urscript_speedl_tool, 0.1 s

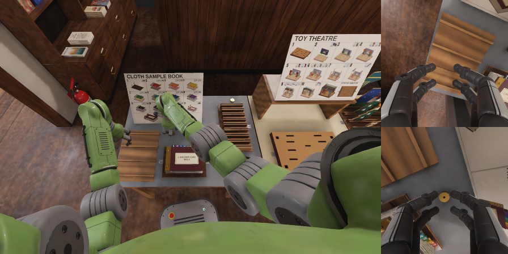R -107 809 445, 0 100 0, 36 0 93, 22, tips 19 -19 146, 18 19 147, -18 19 146, -18 -19 146. L -334 704 320, 0 100 1, 95 0 32, 34, tips 18 25 147, 18 -25 147, -18 -25 147, -18 25 146. Base. Head -10 60. Camera 1651, 0 87 50, 100 0 0

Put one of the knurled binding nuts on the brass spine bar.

speedl(in_tool([-0.001, 0.001, 0.022, 0.00, 0.00, 0.00]), a=5) # right
rq_move(210) # right
set_thumb([0.000, 0.000, 0.000]) # right
set_index([0.000, 0.000, 0.000]) # right
set_middle([0.000, 0.000, 0.000]) # right
set_ring([0.000, 0.000, 0.000]) # right
speedl(in_tool([0.000, 0.000, 0.000, 0.00, 0.00, 0.00]), a=5) # left
rq_move(186) # left
set_thumb([0.000, 0.000, 0.000]) # left
set_index([0.000, 0.000, 0.000]) # left
set_middle([0.000, 0.000, 0.000]) # left
set_ring([0.000, 0.000, 0.000]) # left
set_base([0.000, 0.000, 0.00])
set_head([0.00, 0.00])
